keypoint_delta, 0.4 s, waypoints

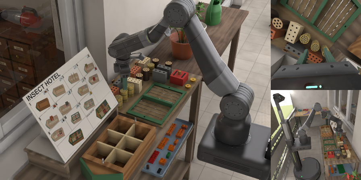R -59 1039 1520, 0 100 0, 19 0 -98, 54. Base. Camera 1995, 0 58 82, 100 0 0

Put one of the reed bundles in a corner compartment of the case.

R499541502499500502500501502 B500500500
